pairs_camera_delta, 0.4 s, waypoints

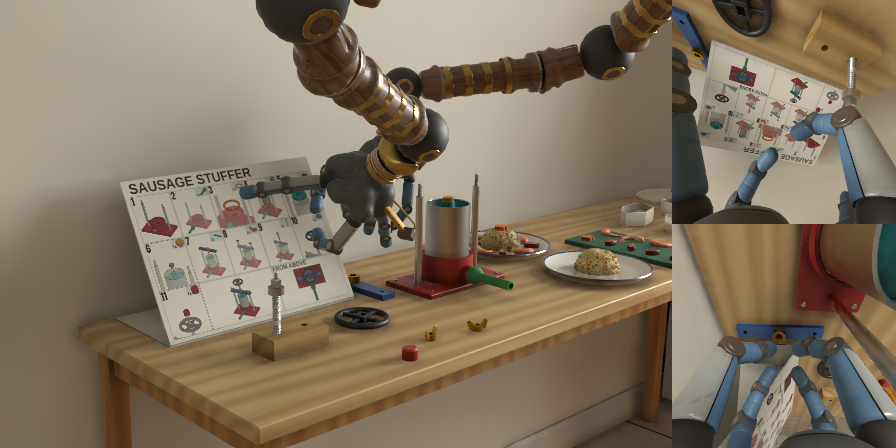R 68 1 1946, -22 97 10, -3 10 -100, 37, tips 0 -28 179, 29 0 179, 0 29 179, -29 0 179. L -38 -2 1637, -60 47 65, 7 84 -54, 32, tips 0 26 163, 146 0 157, 0 -25 162, -146 0 157. Base. Camera 591, 0 -97 -24

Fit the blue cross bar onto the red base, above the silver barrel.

R: position x=-36 y=+71 z=+10 rotation rx=-2.8 ry=-0.3 rz=-0.5 grip=+1 index index_x=+0 index_y=+0 index_z=+0 middle middle_x=+0 middle_y=+0 middle_z=+0 ring ring_x=+0 ring_y=+0 ring_z=+0 | L: position x=+0 y=+0 z=+0 thumb thumb_x=+0 thumb_y=+0 thumb_z=-1 index index_x=+0 index_y=+0 index_z=+0 middle middle_x=+0 middle_y=+0 middle_z=+0
